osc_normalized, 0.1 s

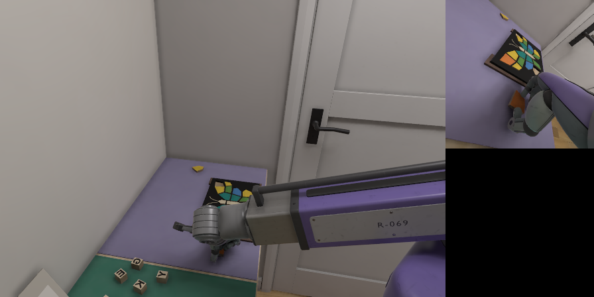R 533 208 4, 0 0 -100, 45 -89 0, 9, tips 17 27 104, 18 68 104, 6 34 82, -8 30 75, -17 31 66. Base. Camera 93 599 650, 66 -59 -47, -65 -76 2

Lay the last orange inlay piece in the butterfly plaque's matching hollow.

[0.001, 0.004, 0.013, 0.000, 0.000, 0.000, 1.00, 0.000, 0.000, 0.000, 0.001, -0.009, 0.001, 0.000, 0.000, -0.006, 0.000, 0.000, 0.000, -0.001, -0.004, -0.006, 0.000, 0.000, 0.000]
